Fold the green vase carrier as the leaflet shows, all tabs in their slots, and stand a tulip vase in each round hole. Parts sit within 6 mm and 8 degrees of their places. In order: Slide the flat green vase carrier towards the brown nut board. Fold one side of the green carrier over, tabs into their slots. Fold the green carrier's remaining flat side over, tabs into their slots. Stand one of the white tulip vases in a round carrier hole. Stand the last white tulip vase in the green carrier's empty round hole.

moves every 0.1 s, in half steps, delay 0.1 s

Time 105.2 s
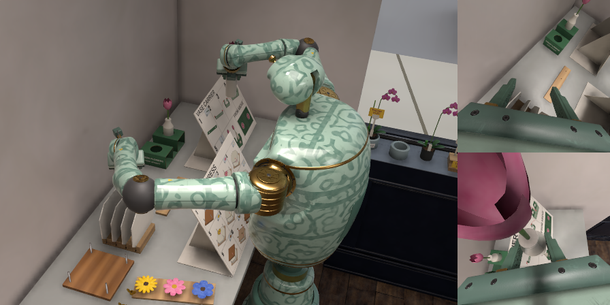C537 R506742698503575567600499496043e573704685 L421773591490577563599500516071e450715489

R398466467501486501500e413472474
R395476466500486500500
R392486466500486500500
R391500465501486501500
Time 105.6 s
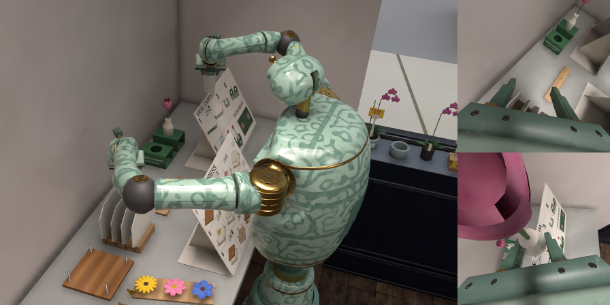C537 R485735691498574567600499505043e554697679 L421773591489577563599500516071e450715489

R392512466500484503500
R396528468500484503500
R402542471500484503500
R409560473501484501500e433560464 Le500502500
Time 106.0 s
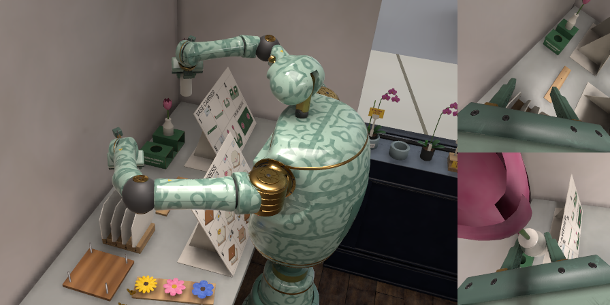C537 R462737684491574566599499515043e536699671 L421773591489577563599500516071e450715489

R419574474500484500500
R433590481500486500500
R444596484501488501500
R457604488501488501500
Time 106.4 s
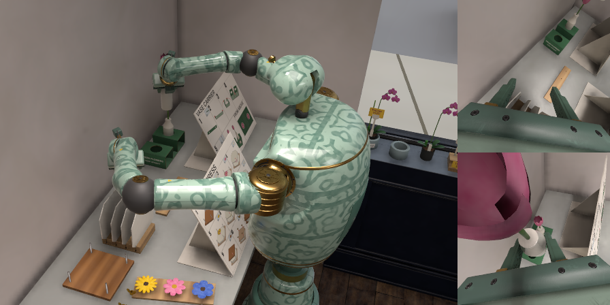C537 R445752679484575565597499525043e523711663 L421773591490577563599500516071e450715489

R466608490500488503500
R476612495499488501500
R483610497500490500500
R490596498500492500500
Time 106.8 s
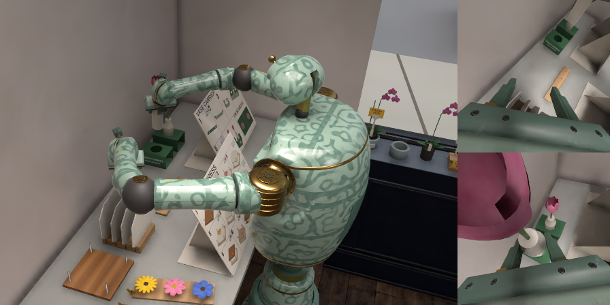C537 R437773676479574563595500532043e519723658 L421773591490577563599500516071e450715489

R496578498e494536484
R500554500e498522489
R501538501
R501520501
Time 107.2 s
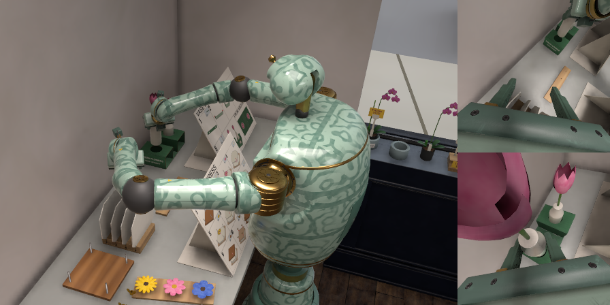C537 R435790676476574563593500535043e517731654 L421773591490577563599500516071e450715489

R503510500
hold
hold
hold
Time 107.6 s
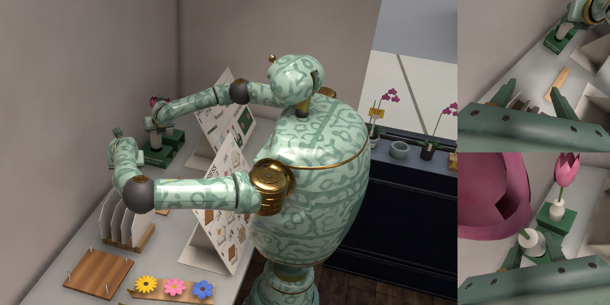C537 R435793676476574562593500536043e517733653 L421773591490577563599500516071e450715489

R501500499
R500504494
R500508492
R502508493
R502508496
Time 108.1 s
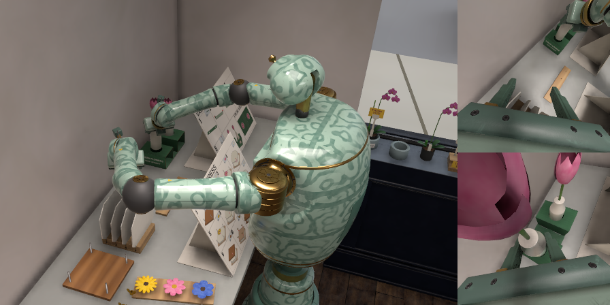C537 R435794675476575562593500536043e517733653 L421773591490577563599500516071e450715489

R501508499
R501510501
R501510501
R501506499
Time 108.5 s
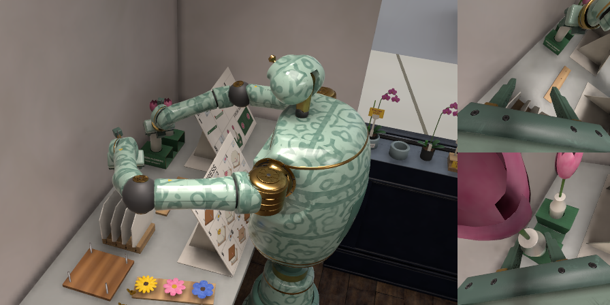C537 R435796675476574562593500535043e516735652 L421773591490577563599500516071e450715489

hold
hold
R501518499
R501538499
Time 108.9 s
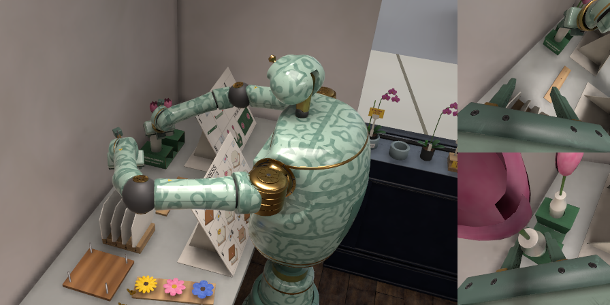C537 R435798675476574563593500536043e516735652 L421773591490577563599500516071e450715489

R501550499
R501548499
R501538499
R501526499
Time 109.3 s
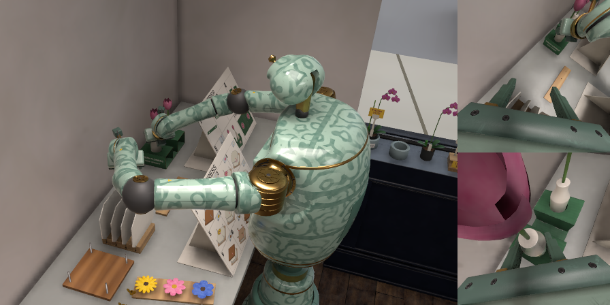C537 R435807675476574562594500535043e515740648 L421773591490577563599500516071e450715489

R501514499
R501508499
hold
hold
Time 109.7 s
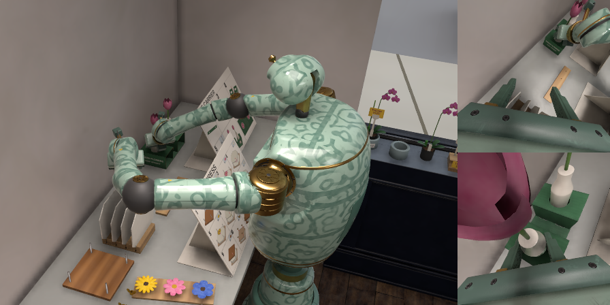C537 R435811675476574562593500536043e515743645 L421773591490577563599500516071e450715489

hold
R500498500500500500527
R501496499
R505480487
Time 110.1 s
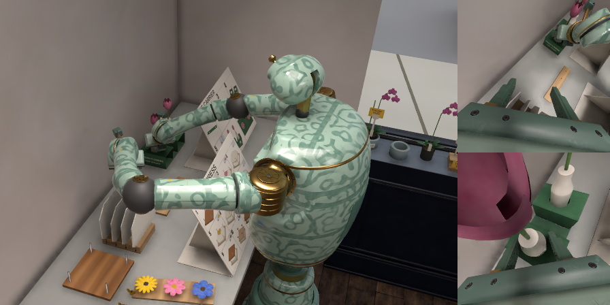C537 R435811675476574563593500536069e515743645 L421773591490577563599500516071e450715489

R511462476e509474530
R516442461e509462536
R522430453
R522424447
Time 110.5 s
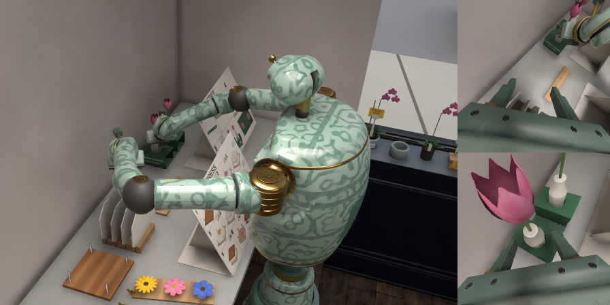C537 R437803669476574562593500536070e516738650 L421773591490577563599500516071e450715489

R522424447
R520426448
R520430454
R519438458
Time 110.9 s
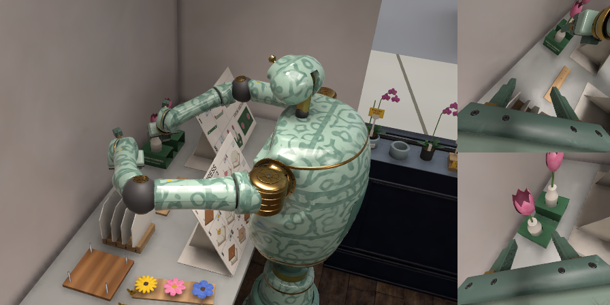C537 R441787659476574562593500536070e518731655 L421773591490577564599500516071e450715489

R515446464
R511462474
R508476482e496480498
R503488492
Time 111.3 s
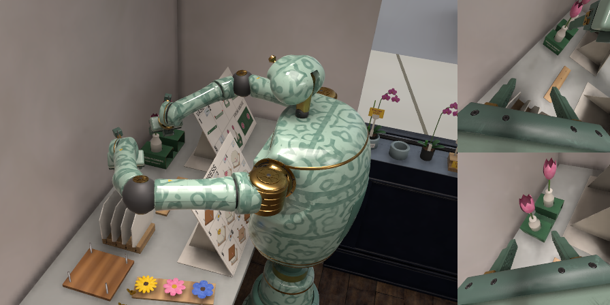C537 R444778652476574562593500536070e518726656 L421773591490577564599500516071e450715489

hold
hold
hold
hold
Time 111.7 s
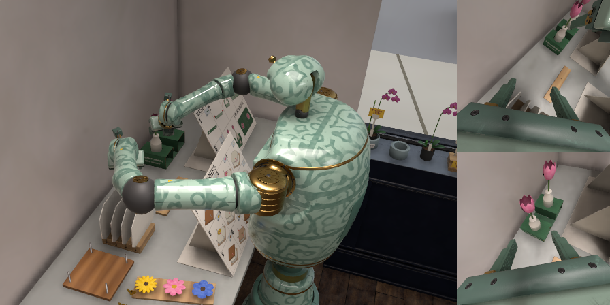C537 R444777651476574563594500535070e517724656 L421773591490577563599500516071e450715489

hold
hold
hold
hold
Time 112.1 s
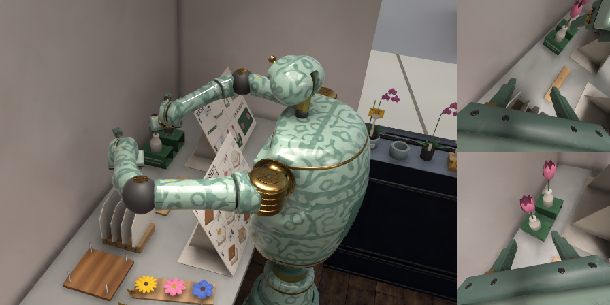C537 R444777651476574563594500535070e517724656 L421773591490577563599500516071e450715489

done
